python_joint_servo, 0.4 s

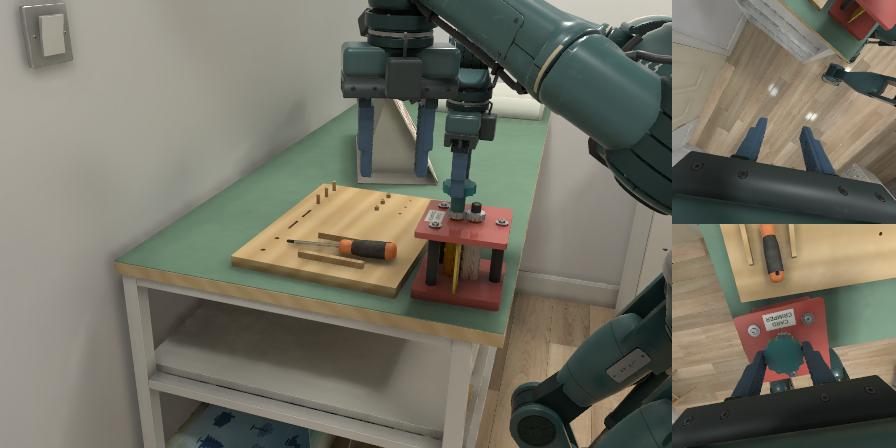R joints 111 16 -101 110 -73 79 97, 348 0 976, 0 -1 -100, -10 -99 0, 50. L joints 109 64 -80 98 -76 114 -37, 419 343 1108, 1 -1 -100, -97 -24 0, 46. Torso joints 356. Base. Camera 351 990 1310, 18 -90 -39, -98 -20 1
right.servo_j([1.938, 0.274, -1.761, 1.926, -1.267, 1.379, 1.691])
right.gripper.move(0.050)
left.servo_j([1.899, 1.110, -1.396, 1.718, -1.335, 1.998, -0.649])
left.gripper.move(0.046)
torso.move(0.356)
base.move(0.000, 0.000, 0.000)

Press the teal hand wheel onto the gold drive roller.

right.servo_j([1.945, 0.281, -1.751, 1.931, -1.253, 1.385, 1.689])
right.gripper.move(0.041)
left.servo_j([1.902, 1.110, -1.395, 1.718, -1.333, 2.002, -0.647])
torso.move(0.354)
